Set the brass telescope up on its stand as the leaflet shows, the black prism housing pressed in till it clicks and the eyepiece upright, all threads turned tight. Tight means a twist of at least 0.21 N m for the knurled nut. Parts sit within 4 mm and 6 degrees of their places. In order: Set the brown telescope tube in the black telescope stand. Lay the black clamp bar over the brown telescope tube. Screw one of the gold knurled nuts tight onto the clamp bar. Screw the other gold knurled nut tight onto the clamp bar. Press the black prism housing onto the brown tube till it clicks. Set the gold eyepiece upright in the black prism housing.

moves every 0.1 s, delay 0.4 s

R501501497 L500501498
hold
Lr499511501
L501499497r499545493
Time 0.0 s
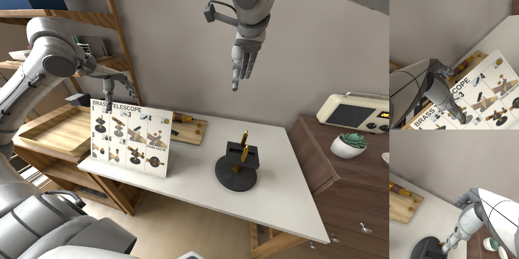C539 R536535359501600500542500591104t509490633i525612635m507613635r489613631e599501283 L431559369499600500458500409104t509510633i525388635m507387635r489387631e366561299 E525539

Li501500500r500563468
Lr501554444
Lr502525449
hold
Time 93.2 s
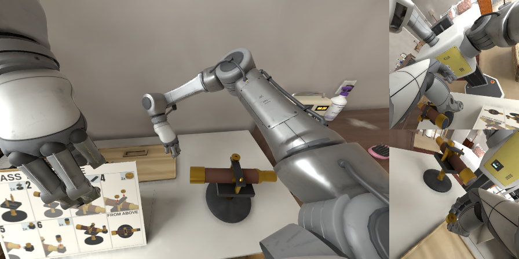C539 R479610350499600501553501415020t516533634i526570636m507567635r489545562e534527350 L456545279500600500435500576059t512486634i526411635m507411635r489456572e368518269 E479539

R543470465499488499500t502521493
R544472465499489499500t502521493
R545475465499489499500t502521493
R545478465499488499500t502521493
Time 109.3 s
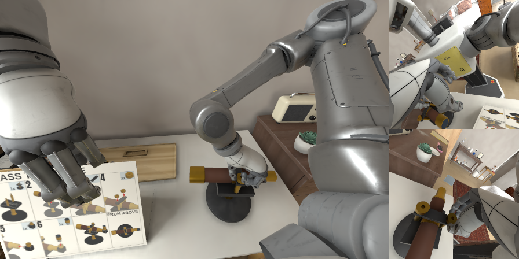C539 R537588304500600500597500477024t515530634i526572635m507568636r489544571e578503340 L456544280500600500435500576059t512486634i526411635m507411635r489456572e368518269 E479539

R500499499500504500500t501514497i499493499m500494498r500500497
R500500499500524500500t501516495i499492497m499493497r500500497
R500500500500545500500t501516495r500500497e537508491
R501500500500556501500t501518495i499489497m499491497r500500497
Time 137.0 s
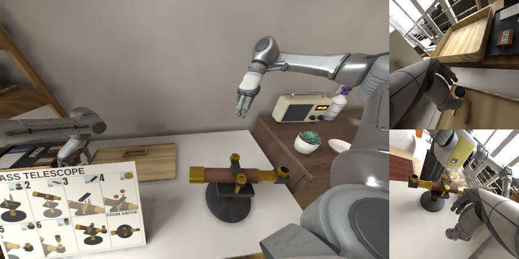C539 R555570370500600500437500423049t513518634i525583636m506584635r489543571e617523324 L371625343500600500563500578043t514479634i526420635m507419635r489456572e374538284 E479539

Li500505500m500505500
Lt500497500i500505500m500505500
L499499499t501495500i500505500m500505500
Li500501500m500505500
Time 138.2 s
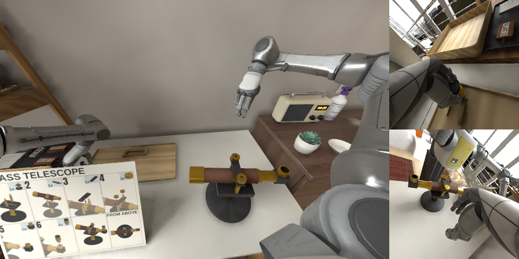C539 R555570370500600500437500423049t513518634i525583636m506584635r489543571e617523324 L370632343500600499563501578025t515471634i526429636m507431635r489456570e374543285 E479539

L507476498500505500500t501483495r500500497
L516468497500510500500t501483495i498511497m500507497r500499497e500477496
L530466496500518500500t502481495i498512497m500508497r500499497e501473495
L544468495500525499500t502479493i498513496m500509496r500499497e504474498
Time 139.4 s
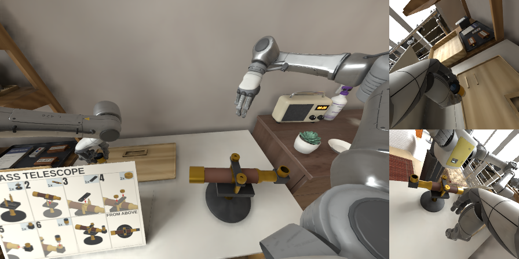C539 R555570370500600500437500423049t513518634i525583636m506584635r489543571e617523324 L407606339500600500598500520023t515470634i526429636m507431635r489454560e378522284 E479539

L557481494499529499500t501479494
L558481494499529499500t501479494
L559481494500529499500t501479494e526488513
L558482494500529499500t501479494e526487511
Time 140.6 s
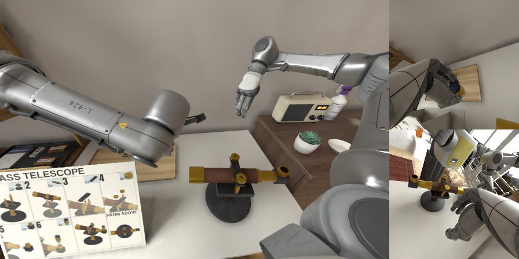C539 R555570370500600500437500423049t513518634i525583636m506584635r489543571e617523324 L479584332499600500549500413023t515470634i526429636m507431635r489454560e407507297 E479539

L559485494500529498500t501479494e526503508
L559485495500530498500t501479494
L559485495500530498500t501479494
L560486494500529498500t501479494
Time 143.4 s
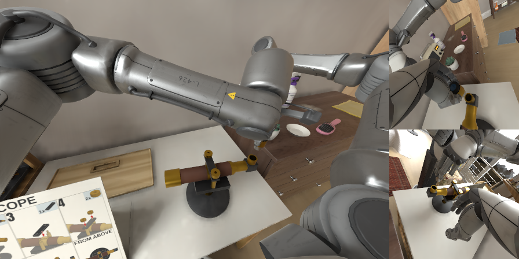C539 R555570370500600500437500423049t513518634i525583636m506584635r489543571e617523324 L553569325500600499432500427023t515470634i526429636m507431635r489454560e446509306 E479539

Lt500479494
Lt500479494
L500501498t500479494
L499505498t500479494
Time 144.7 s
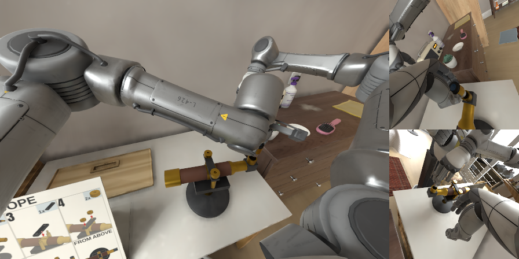C539 R555570370500600500437500423049t513518634i525583636m506584635r489543571e616523324 L553579326501600501432502427023t515470634i526429636m507431635r489454560e446516308 E479539

L499500498t500479494
L499503498t500479494
L499506499t500479494
L499508499t500479494
L499509499t500479494
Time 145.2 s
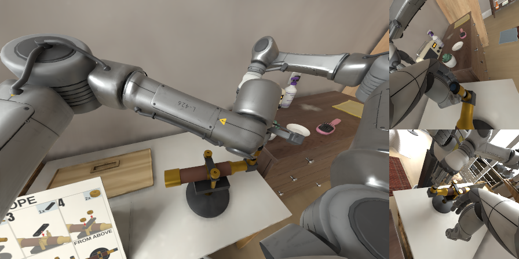C539 R555570370500600500437500423049t513518634i525583636m506584635r489543571e616523324 L553579326501600501432502427023t515470634i526429636m507431635r489454560e445516308 E479539

L499510498t500479494
L499509498t500479494
L499507499t500479494
L499504499t500479494
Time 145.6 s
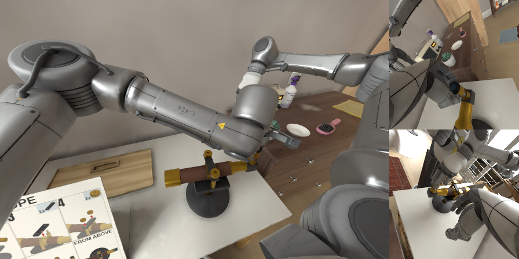C539 R555570370500600500437500423049t513518634i525583636m506584635r489543571e616523324 L552583326501600501432502427023t515470634i526429636m507431635r489454560e446519309 E479539

Lt500479494
Lt499479494
Lt499480494
Lt499480494
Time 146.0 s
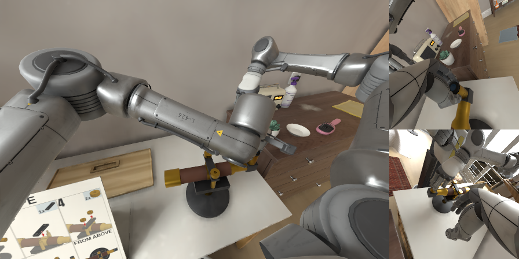C539 R555570370500600500437500423049t513518634i525583636m506584635r489543571e616523324 L552586326501600501432502427023t515470634i526429636m507431635r489454560e446521310 E479539

Lt499487497i499508498m500505498
Lt500498500i500501500m500501500
Lt500501500i500499500m500499500
hold
Lt500500499i500499500m500499500
Lt500501500m500499500
L500497498t500502500i499498500m500498500
L500492498t499505500i499494499m500493500r500501503e501493498
L499484499t499507500i499492499m500490500r500502506
L499473498t499509500i500491500m500489500r500503507
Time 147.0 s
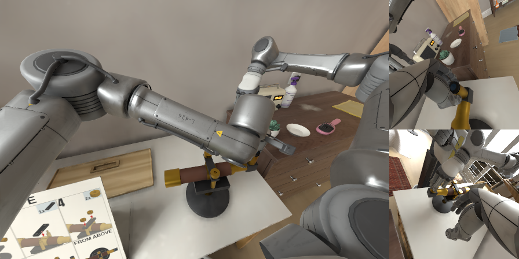C539 R555570370500600500437500423049t513518634i525583636m506584635r489543571e616523324 L552587326501600501432502427028t515472634i526427636m507430636r489454560e446521310 E479539

L499466498t498510500i500490500m500489500r500502507
L499464498t498511500i500490500m500489500r500501505
L499466498t499507500r500500504
L499475498
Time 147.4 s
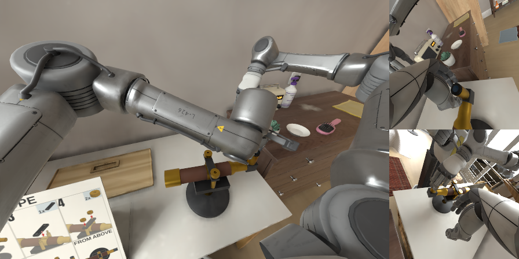C539 R555570370500600500437500423049t513518634i525583636m506584635r489543571e616523324 L552580326501600501432502427044t514479634i525419635m507420636r489456565e445516308 E479539

L500484498
hold
hold
hold
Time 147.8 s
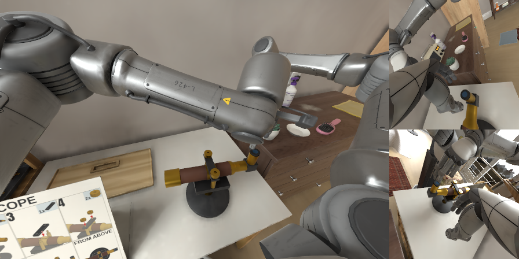C539 R555570370500600500437500423049t513518634i525583636m506584635r489543571e616523324 L552567325501600502432502427063t512489634i525409635m507409636r489457571e444509306 E479539

hold
L499499498
hold
hold
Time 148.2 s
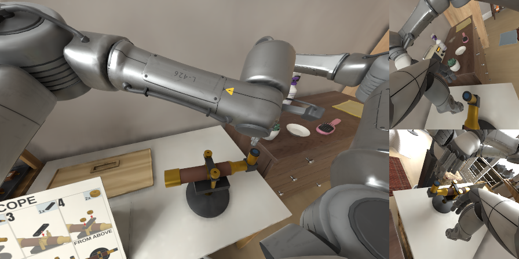C539 R555570370500600500437500423049t513518634i525583636m506584635r489543571e616523324 L552565325501600501432502427064t512489634i525409635m507409636r489457571e445508305 E479539

hold
hold
hold
hold
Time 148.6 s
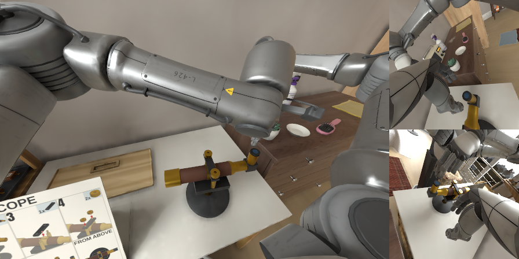C539 R555570370500600500437500423049t513518634i525583636m506584635r489543571e616523324 L552565325501600501432502427064t512489634i525409635m507409636r489457571e444508305 E479539

hold
hold
hold
hold
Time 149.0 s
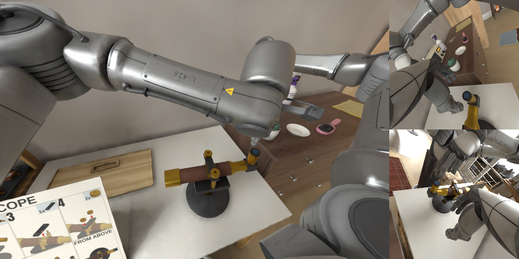C539 R555570370500600500437500423049t513518634i525583636m506584635r489543571e616523324 L552565325501600501432502427064t512489634i525409635m507409636r489457571e444508305 E479539

done
